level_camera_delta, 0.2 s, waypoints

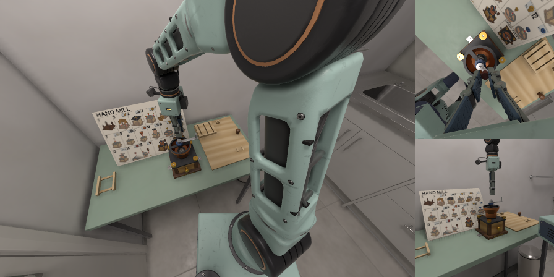R -121 432 403, 0 100 0, 10 -1 99, 17. Base. Camera 691, 0 77 64, 100 0 0

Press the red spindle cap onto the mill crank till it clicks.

R489514491499499500483 B500500500
